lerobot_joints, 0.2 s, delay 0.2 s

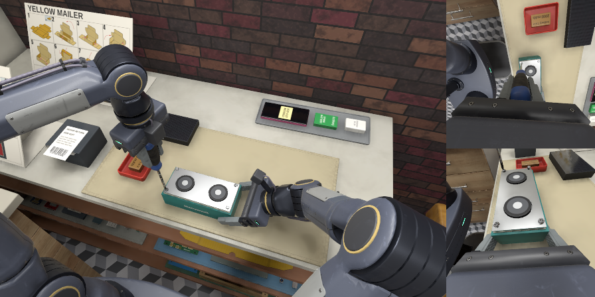R joints 3 33 2 113 48 48 50, 412 -36 826, -3 81 -58, 100 4 0, 90. L joints -6 10 29 94 -21 89 -63, 368 122 1022, 0 0 -100, 99 -17 0, 29. Torso joints 385. Base. Camera 69 -184 1542, 56 25 -79, 37 -93 -4
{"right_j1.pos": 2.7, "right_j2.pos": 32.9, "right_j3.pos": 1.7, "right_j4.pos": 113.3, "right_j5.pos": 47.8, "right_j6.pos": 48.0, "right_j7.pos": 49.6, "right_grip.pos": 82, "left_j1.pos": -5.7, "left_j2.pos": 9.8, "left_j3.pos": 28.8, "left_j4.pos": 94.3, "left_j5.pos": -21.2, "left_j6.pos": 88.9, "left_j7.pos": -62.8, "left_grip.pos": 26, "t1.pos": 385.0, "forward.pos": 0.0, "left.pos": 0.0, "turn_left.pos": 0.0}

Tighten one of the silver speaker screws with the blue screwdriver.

{"right_j1.pos": 2.6, "right_j2.pos": 33.0, "right_j3.pos": 1.7, "right_j4.pos": 113.2, "right_j5.pos": 47.6, "right_j6.pos": 48.1, "right_j7.pos": 49.8, "right_grip.pos": 73, "left_j1.pos": -10.2, "left_j2.pos": 10.2, "left_j3.pos": 23.9, "left_j4.pos": 93.5, "left_j5.pos": -20.4, "left_j6.pos": 89.3, "left_j7.pos": -15.5, "left_grip.pos": 0, "t1.pos": 385.0, "forward.pos": 0.0, "left.pos": 0.0, "turn_left.pos": 0.0}
